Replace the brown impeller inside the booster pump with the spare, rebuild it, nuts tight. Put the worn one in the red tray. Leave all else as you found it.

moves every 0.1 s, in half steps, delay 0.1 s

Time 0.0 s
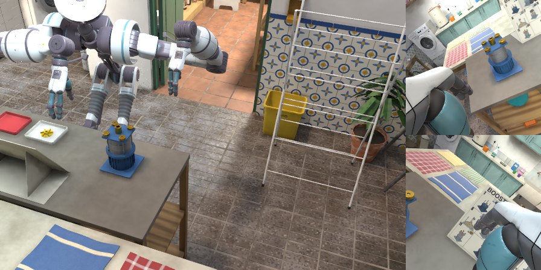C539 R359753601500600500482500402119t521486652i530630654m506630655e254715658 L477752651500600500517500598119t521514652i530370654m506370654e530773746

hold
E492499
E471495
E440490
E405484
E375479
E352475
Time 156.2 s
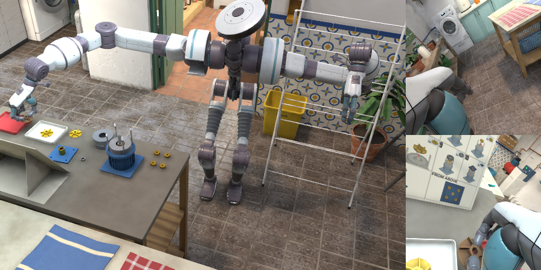C539 R295796636501600500423501436010t524536633i527576635m509556579e381739747 L664752608500600500518500598119t521514652i530370654m506370654e718772704

R403532545501510503500
R416528537501508503500
R433522528501506503500
R453514520
R468508511499502502500
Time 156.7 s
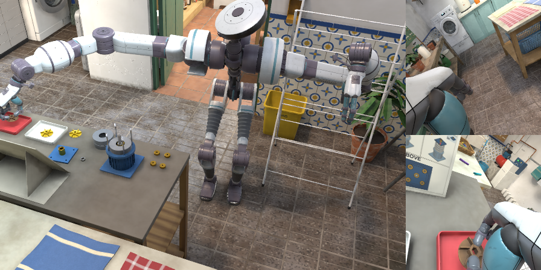C539 R274803646500600500419501441010t524536633i527576635m509556579e379743739 L664752608500600500518500598119t521514652i530370654m506370654e719772704

R484504506
Rt500504498i500496498
Rt500502499i500498499m500500501
Rm500499503
hold
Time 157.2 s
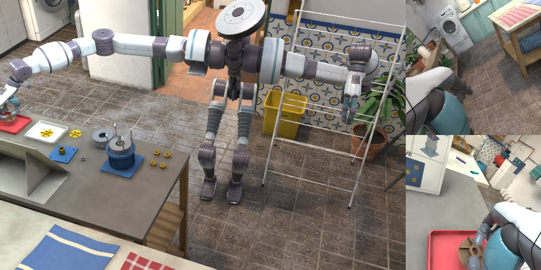C539 R271804647500600500419500442010t524536633i526576635m509556579e379744736 L664752608500600500518500598119t521514652i530370654m506370654e719772704

R502514501m500499503
R501532503m500500502
R501542503
R499538502
R500522500
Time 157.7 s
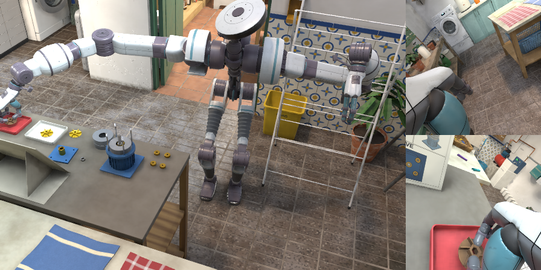C539 R271810647500600500419500441010t524536633i526576635m509555583e379744736 L664752608500600500518500598119t521514652i530370654m506370654e719772704

R502510501
hold
hold
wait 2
R498504499
R500510500
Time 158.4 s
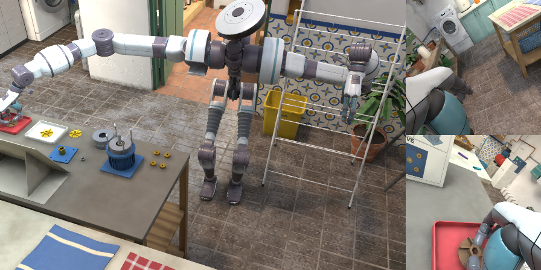C539 R271812648500600500419500441010t524536633i526576635m509555583e379745736 L664752608500600500518500598119t521514652i530370654m506370654e719772704

R500514500
R500514500
R500512500
R500500500m500500501
Rt500502499m500499500
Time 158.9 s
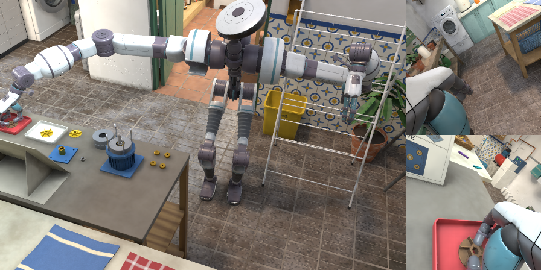C539 R271814648500600500419499442010t524536633i526577635m509555583e379745736 L664752608500600500518500598119t521514652i530370654m506370654e719772704

hold
R500500500m500500499
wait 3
R500498500t500501500i500499500
Rt500499500i500501500
R500500500
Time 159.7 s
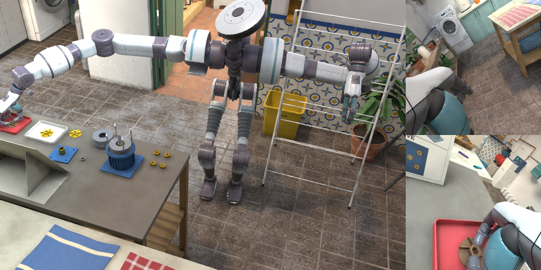C539 R271814648500600500419500441010t524536633i526577635m509555582e379745736 L664752608500600500518500598119t521514652i530370654m506370654e719772704

Rt500499500i500501500
Rt500498500i500501500
Rt500495500i499504500
Rt500494500i499507500m500499504
Rt500497500m500500507
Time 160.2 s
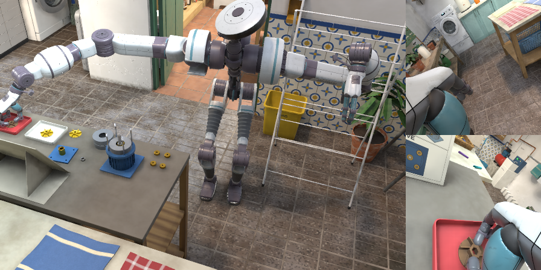C539 R271814648500600500419500442014t524533633i526579635m509555582e379745736 L664752608500600500518500598119t521514652i530370654m506370654e719772704

R500490500t500501500m500500507
R500468500t500502500m500500506
R504446497500502500500m500500504
R513438495500504500500
R535440488500506500500
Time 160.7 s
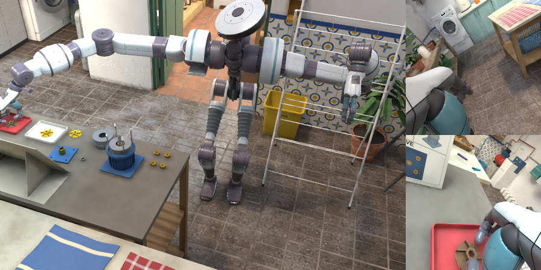C539 R271808647500600500419500442018t524531633i525585635m509554592e379744737 L664752608501600500518500598119t521514652i530370654m506370654e719772704

R565448480500508500500
R592460470501510498500
R605470466501512498500
R609480461501512498500
R611490462501510498500e510488531
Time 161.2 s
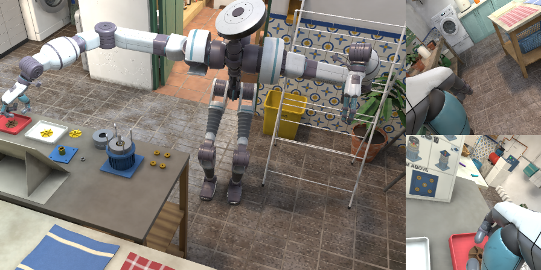C539 R288796642499600500414499448018t524531633i525585635m509554592e381738747 L664752608501600500518500598119t521514652i530370654m506370654e719771704

R610498464501510498500
R605506466501510498500
R592514469501510498500
R573520473501508498500
R548526483501506498500
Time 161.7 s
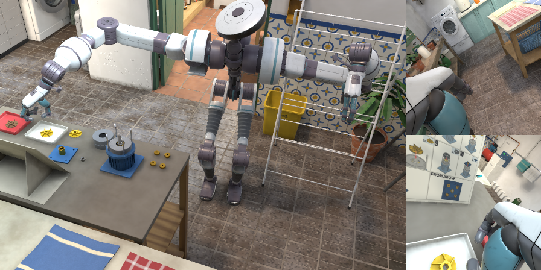C539 R314796633499600500410499457018t524531633i525585635m509554592e382735752 L664752608500600500518500598119t521514652i530370654m506370654e719772704

R526530492
R510526498499502497500
hold
R500504500
hold
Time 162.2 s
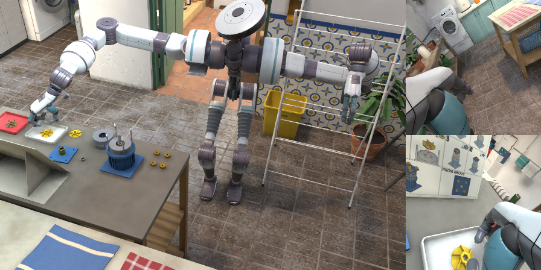C539 R321801631500600500409500460018t524531633i525585635m509554592e382735751 L664752608500600500518500598119t521514652i530370654m506370654e719772704

hold
R496516498500502500500
R492532498
R494548499
R496548500500502500500
R497542501
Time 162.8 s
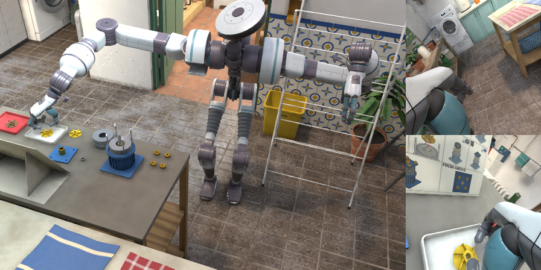C539 R320807631500600500408500460018t524531633i525585635m509554592e382736750 L664752608500600500518500598119t521514652i530370654m506370654e719772704

R497528501
R499514502
Rt500500501
hold
hold
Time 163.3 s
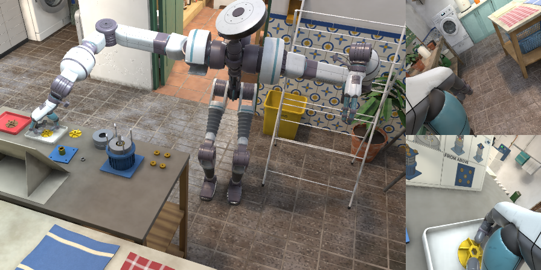C539 R320812631500600500408500461017t524532632i525585635m509554592e381736749 L664752608500600500518500598119t521514652i530370654m506370654e719772704

Rt500502501i501496500
Rt500504501i501495500
Ri501495500
Ri500495500
Ri500495500
Rt500501501i500500499
Rt499502501i500501499
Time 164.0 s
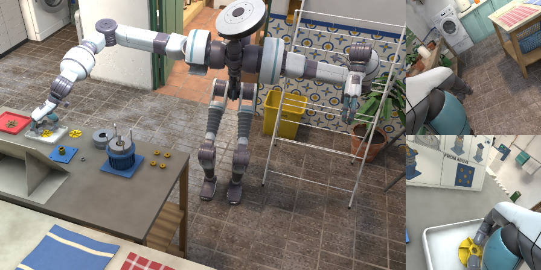C539 R320812631500600500408500461009t525537632i526579636m509554592e381736749 L664752608500600500518500598119t521514652i530370654m506370654e718772704

Rt500502501
Rt500502501
Rt500502501
Rt500502501
Rt499498501i500499500
Rt499500500i501496499m500500498
Rt500502499i501494498m500499496
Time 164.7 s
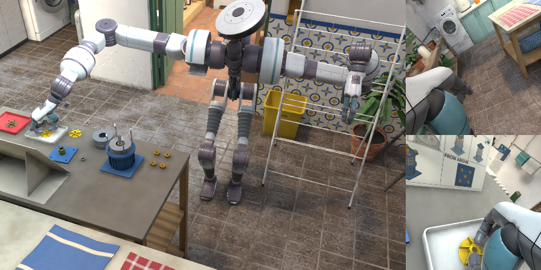C539 R320812631500600500408500461007t525540632i526581635m509554592e381736749 L664752608500600500518500598119t521514652i530370654m506370654e719772704

hold
R500504500t500504499m500500496
R500502500m500500496
R500498500m500500496
R500492500m500500496
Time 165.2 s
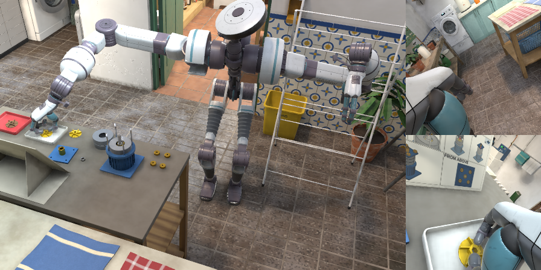C539 R320812631500600500408500461007t524540632i526580635m509554587e381736749 L664752608500600500518500598119t521514652i530370654m506370654e719772704

R499484502t500503500m500500496
R499470502m500500496e501506507
R500454500m500500497e501506507
R504438495500496500500t501504498m500501497e502496505
R512428494502492501500e503494508
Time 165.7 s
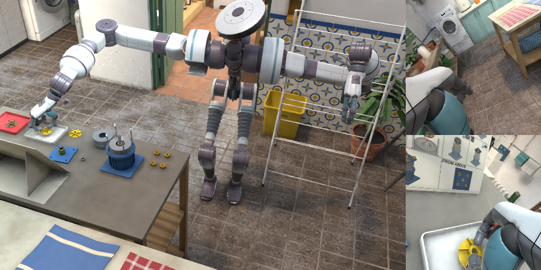C539 R320807631500600499408500461007t524539633i526578635m509554581e382737750 L664752608500600500518500598119t521514652i530370654m506370654e718771704

R529422485502484501500
R554420470500478500500
R573430462501472498500
R583436455501472498500t500506498i501495499m500501500
R588442451501474498500
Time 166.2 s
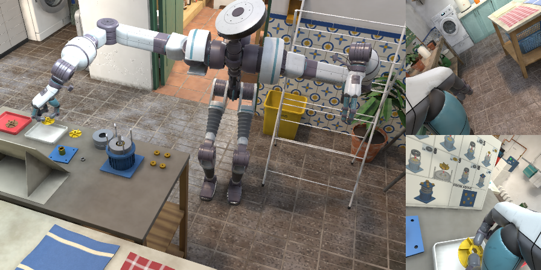C539 R329788626499600500415500448007t525539633i526578635m509555579e382735751 L664752608500600500518500598119t521514652i530370654m506370654e719771704

R593448449500474500500
R593452449500474500500
R594454452501474498500
R595456450499476497500
R596458448499476497500
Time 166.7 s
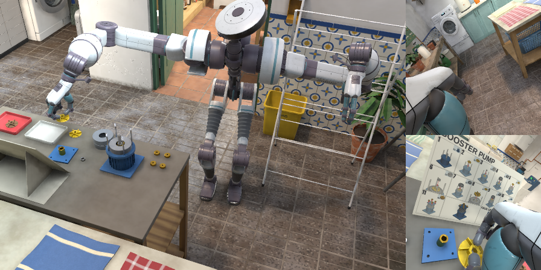C539 R352775614499600500428500430007t525540633i526579636m509556579e381737746 L664752608501600500518500598119t521514652i530370654m506370654e719771704

R596462448501474498500
R596462448501474498500
R598466447500474500500
R598468447500476500500
R598470447501474498500
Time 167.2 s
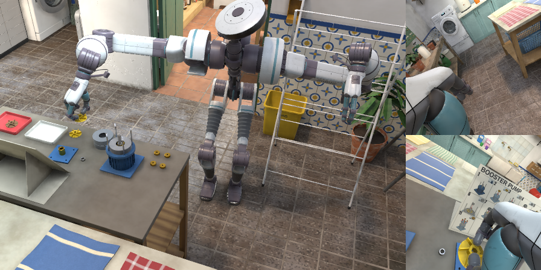C539 R376765601499600500445500416007t525540633i526579636m509556579e378742733 L664752608501600500518500598119t521514652i530370654m506370654e719771704

R598470447501474498500e495522422
R598474447501472498500e498516420
R601476446500472500500e502516417
R598482447500470500500e504514422
R595490450498470499500e507516424
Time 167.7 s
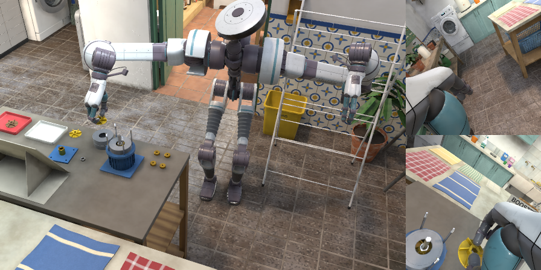C539 R401759588499600500466500406007t525540633i526579636m509556579e378748713 L664752608501600500518500598119t521514652i530370654m506370654e719772703

R577504459499472497500e507512444
R556518471501476498500e505514462
R529532485500482500500
R511550496
R502552501
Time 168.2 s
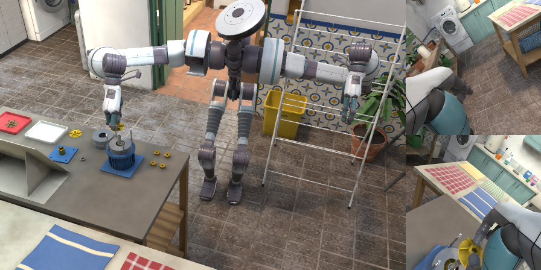C539 R418761578499600501487500401007t525540633i526579636m509556579e379751700 L664752608500600500518500598119t521514652i530370654m506370654e719772703

R497546501
R498528499
R500512500
R502504501
hold
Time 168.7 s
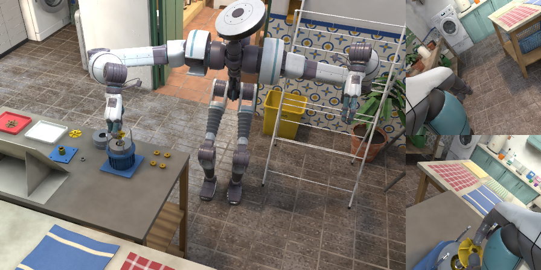C539 R418770578499600500488500401007t525540633i526579636m509556579e379753704 L664752608500600500518500598119t521514652i530370654m506370654e719772703

R500500500
R500500500
R501502503501506498500
R503504508501512498500
R503508508500510500500
R500510504
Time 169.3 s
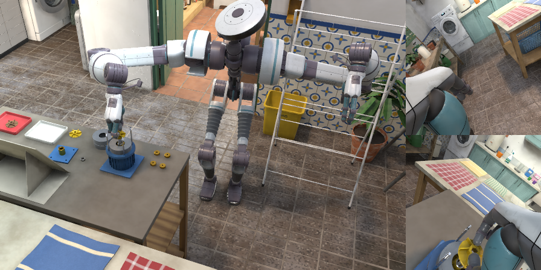C539 R418770579500600500485500401007t525540633i526579636m509556579e378753704 L664752608500600500518500598119t521514652i530370654m506370654e719772703

R500512500
R500510500
R500510500
R500508500
R500508500
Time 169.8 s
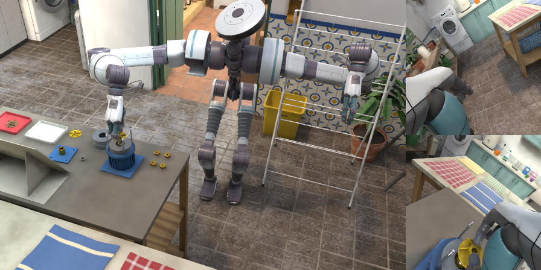C539 R419773580500600500483500401007t525540633i526579636m509556579e378753705 L664752608500600500518500598119t521514652i530370654m506370654e719772703

hold
hold
hold
R500520500
R500540500
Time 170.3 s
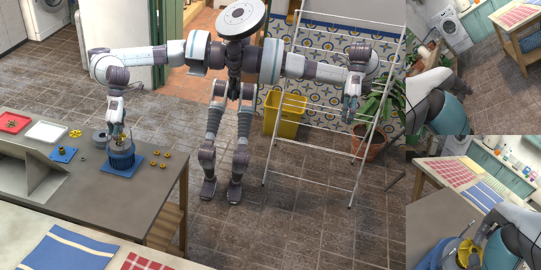C539 R419774580500600500483500401007t525540633i526579636m509556579e378753706 L664752608500600500518500598119t521514652i530370654m506370654e719772703

R500548500
R500536500
R500520500
hold
hold
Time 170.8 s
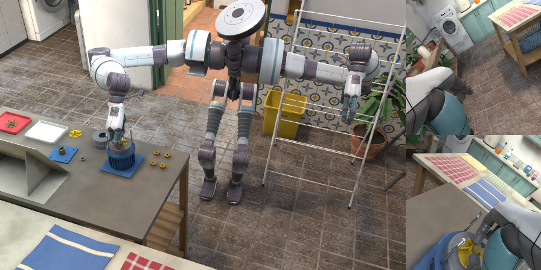C539 R419782580500600500483500401007t525540633i526579636m509556579e378755708 L664752608500600500518500598119t521514652i530370654m506370654e719772703

hold
R500502500t501504499i501496498
Rt500501499i500499499
Rt500499500i500501500
hold
Rt500498500i500501500
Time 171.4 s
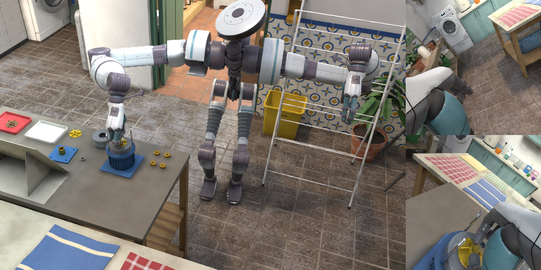C539 R419782580500600500483500401007t525540632i526579636m509556579e378755708 L664752608500600500518500598119t521514652i530370654m506370654e719772703

Ri500502500
Rt500496500i500504500
Rt500491502i499506500m500499504
Rt500490502i499504500m500500507
R500490500t499491502m500500507
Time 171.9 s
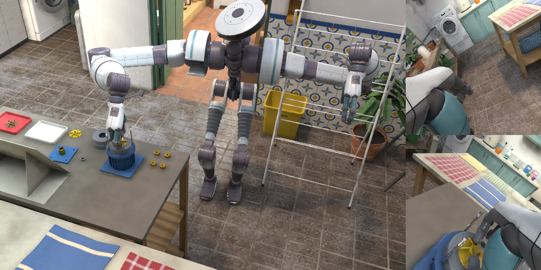C539 R419782580500600500483500401015t525535633i526584636m509555581e378755708 L664752608500600500518500598119t521514652i530370654m506370654e719772703

R498470499t499494501m500500508
R498442499t500498500m500499506e501486489
R500416500t500502499m500499505
R500408500t500503499m500500503
R500418500t500503500m500500502
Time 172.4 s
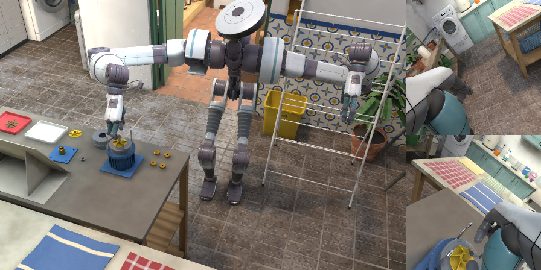C539 R418769580500600500483500401021t524529633i525585636m509554591e378752706 L664751608501600500518500598119t521514652i530370654m506370654e718771704

R494438499
R477462502t500501500
R455490505
R429518509
R413542510
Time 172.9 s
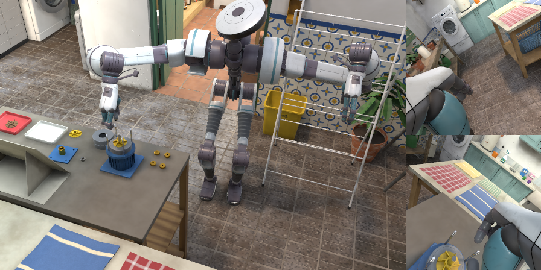C539 R413759580500600500483500401018t524531633i525585636m509554593e379751703 L664752608500600500518500598119t521514652i530370654m506370654e718771704

R406558511
R409570510
R411576511
R416582509
R422586510
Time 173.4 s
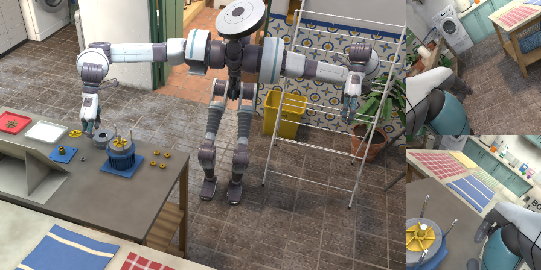C539 R390775583500600501483501401018t524531633i525585636m509554593e378750716 L664752608500600500518500598119t521514652i530370654m506370654e718771704

R427590510
R436592509
R448588506
R467582504
R480566504
